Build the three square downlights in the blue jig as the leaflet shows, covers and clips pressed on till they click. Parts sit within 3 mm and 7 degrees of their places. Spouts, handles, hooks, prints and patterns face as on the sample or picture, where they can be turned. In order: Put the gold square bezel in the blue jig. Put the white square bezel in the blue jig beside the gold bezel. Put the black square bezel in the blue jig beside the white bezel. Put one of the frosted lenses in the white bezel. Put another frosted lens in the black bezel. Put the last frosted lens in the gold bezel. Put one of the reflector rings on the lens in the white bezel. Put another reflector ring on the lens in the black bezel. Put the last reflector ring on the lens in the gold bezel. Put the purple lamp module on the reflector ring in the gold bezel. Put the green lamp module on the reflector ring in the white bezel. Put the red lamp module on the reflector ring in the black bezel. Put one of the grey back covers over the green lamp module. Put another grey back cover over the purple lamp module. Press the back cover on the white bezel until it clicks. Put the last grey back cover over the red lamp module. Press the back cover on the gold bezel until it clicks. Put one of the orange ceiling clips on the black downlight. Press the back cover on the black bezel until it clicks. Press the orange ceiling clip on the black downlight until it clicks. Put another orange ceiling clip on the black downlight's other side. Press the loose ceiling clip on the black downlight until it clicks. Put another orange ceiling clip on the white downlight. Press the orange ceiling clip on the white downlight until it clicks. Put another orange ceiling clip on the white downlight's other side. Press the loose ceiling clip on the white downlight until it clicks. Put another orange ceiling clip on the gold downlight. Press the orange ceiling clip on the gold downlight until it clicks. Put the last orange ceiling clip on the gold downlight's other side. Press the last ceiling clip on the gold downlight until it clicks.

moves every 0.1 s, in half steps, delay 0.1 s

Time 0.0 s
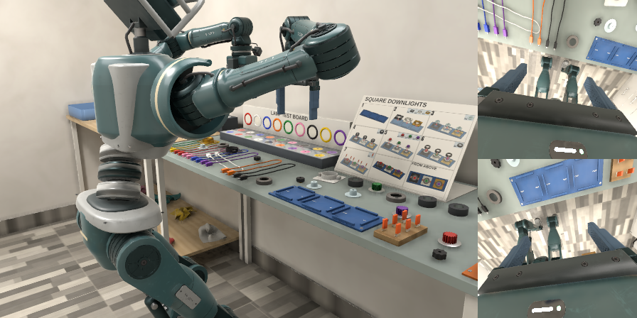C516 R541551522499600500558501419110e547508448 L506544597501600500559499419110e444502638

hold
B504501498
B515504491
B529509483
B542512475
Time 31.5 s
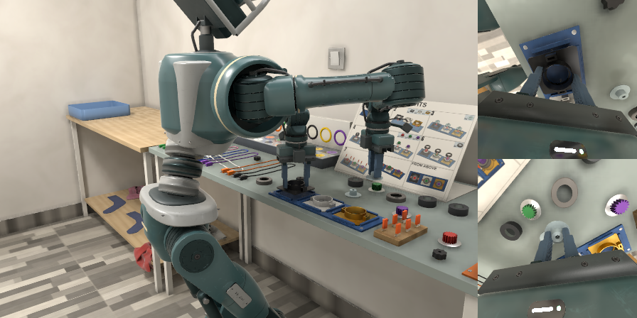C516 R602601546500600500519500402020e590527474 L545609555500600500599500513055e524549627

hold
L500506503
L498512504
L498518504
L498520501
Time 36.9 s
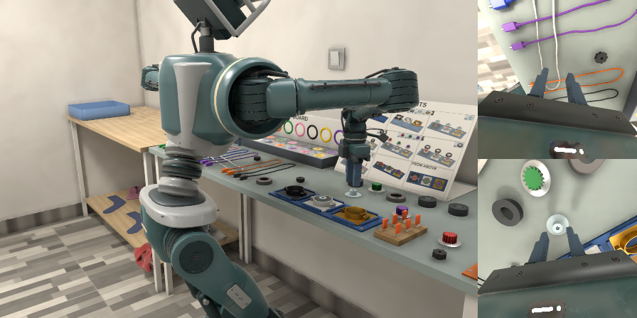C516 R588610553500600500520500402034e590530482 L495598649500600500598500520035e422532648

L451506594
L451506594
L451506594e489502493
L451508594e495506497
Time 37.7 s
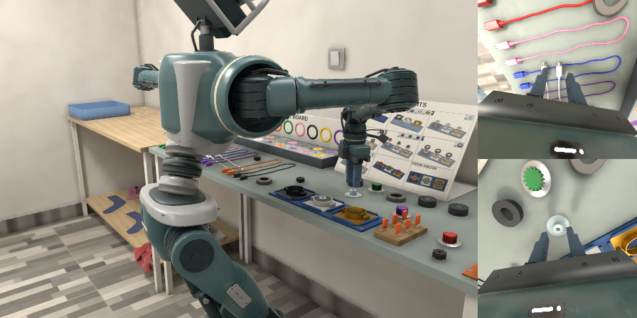C516 R588610553500600500520500402034e590530482 L474601690500600499598500520035e416531644

L452516593
L452516593
L454518589
L463520574
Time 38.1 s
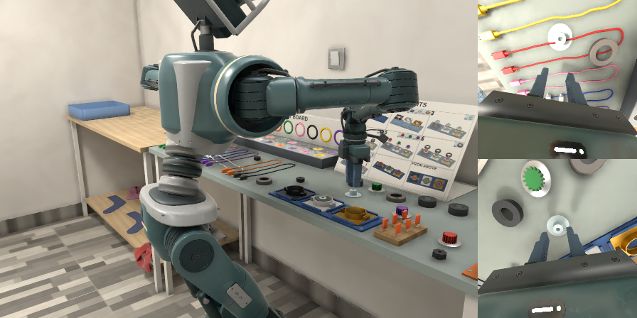C516 R588610553500600500520500402034e590530482 L463604710500600499598500520035e422531648

L472522554
L486516530
L496510511
L500504500
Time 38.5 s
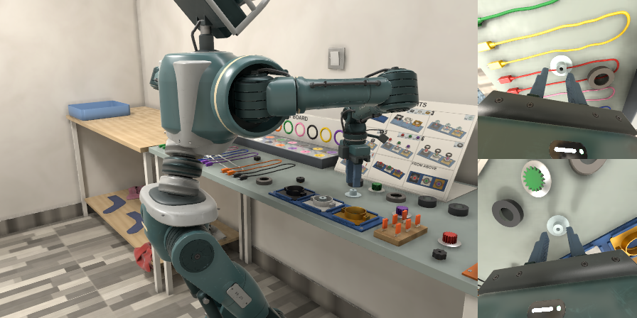C516 R588610553500600500520500402034e590530482 L458608720500600500598500520035e430533653

hold
hold
hold
L503504503
R500502500 L505510506
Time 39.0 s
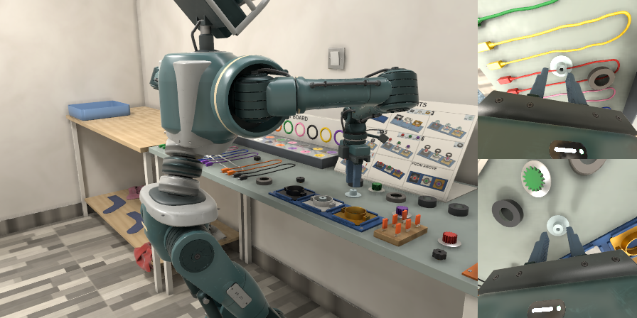C516 R588610553500600500520500402034e590530482 L458609719500600500598500520035e431533653

R502514499 L508512506
R503526497 L508514506
R503530497 L505522503
R502526499 L501530502
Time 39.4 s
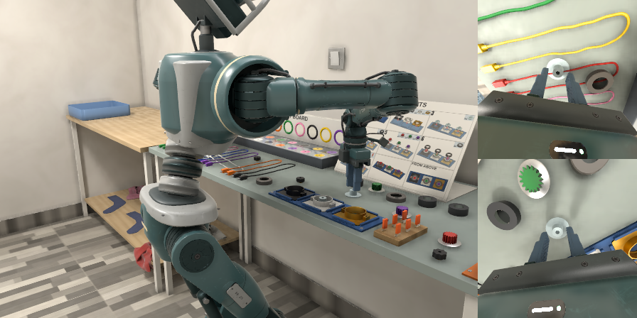C516 R589614553500600500520500402034e590532482 L459611721500600500598500520035e433533654

R500516500 L500522500
hold
R500500500
R500500500500500500482 L500498500500500500482
hold
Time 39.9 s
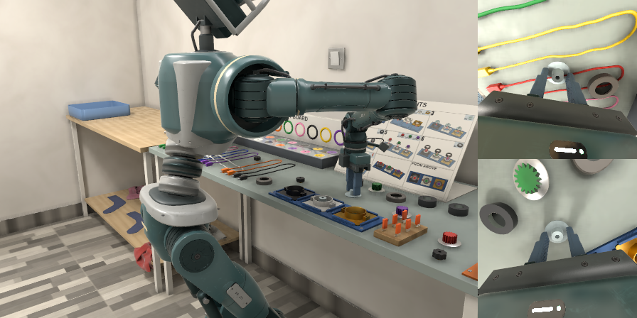C516 R589616553500600500520500402034e590534483 L459615721500600500598500520035e435534655

hold
hold
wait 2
R500498500500500500494 L500500500500500500494
R500490500 L500492500
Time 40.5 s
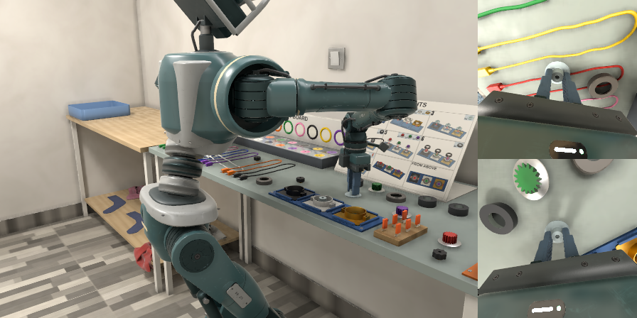C516 R589617553500600500520500402020e590534483 L459615721500600500598500520021e435534655

R500478500 L500480500
R497464497 L503462497
R497454490 L505450491500502500500
R492450465 L517448470499514498500
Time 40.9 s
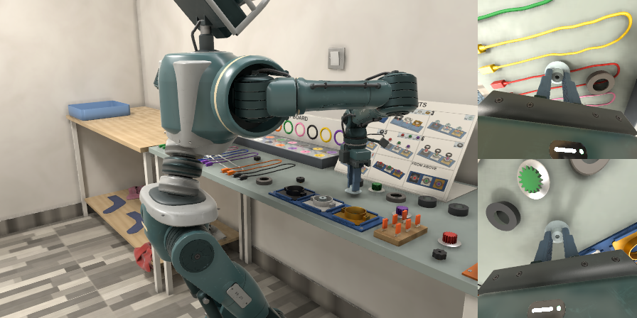C516 R589612552500600500520500402020e590532482 L460611721500600500598500520021e433533654

R484456436 L525454449499526498500
R480470416 L534466434500532500500e451498475
R477484405 L539478427500534500500e458502477
R476496404 L540486426499534498500e466500481
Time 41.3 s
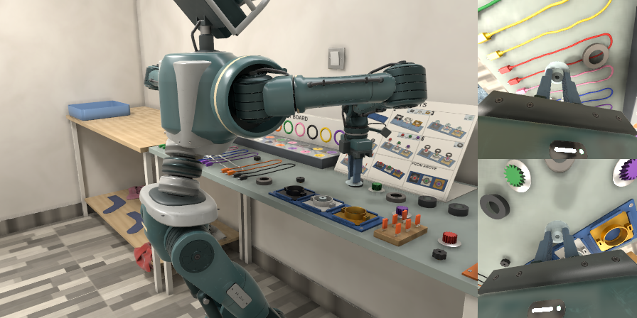C516 R586603541500600501520501402020e589527469 L465601711500600500600500504021e424531649

R477502405 L539488424497534500500e473496486
R477510405 L541492423497536500500e480498488
R479514411 L543496423500536500500e487498490
R483522429 L542500422500534500500e488500492
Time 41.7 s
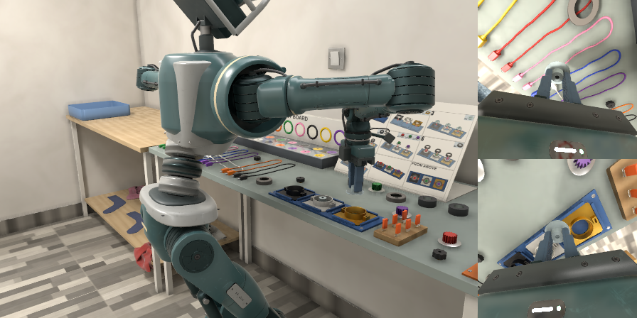C516 R581603520500600501520501402020e584526448 L473598695500600500598500478021e418531645

R488524450 L541502423497534500500e492500496
R495518475 L539504424497534500500e499500498
R499508493 L537506428497534500500e503500503
L532508441500528500500
